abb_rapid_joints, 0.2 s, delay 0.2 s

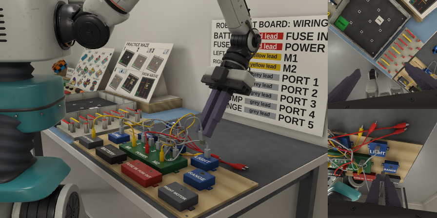R joints 21 135 -84 109 137 -70 2, 10 -516 124, -35 41 -84, -76 -65 0, 13. L joints 121 1 -95 69 -59 97 -111, 439 -43 330, 0 0 -100, 0 -100 0, 128. Torso joints 337. Base. Camera -709 -447 364, 97 4 -25, 4 -100 0
T_ROB_R: MoveAbsJ [21.1,135.5,-84.0,109.3,136.7,-69.5,1.7], vmax, fine, tool0;
T_ROB_R: g_MoveTo 12.8;
T_ROB_L: MoveAbsJ [121.5,1.1,-94.7,69.2,-59.1,97.4,-111.1], vmax, fine, tool0;
T_ROB_L: g_MoveTo 128.0;
Set_torso [336.6];
Set_base [0.0,0.0,0.0];

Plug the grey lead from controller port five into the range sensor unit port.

T_ROB_R: MoveAbsJ [21.0,129.0,-91.0,104.6,135.2,-69.8,-1.9], vmax, fine, tool0;
T_ROB_R: g_MoveTo 0.2;
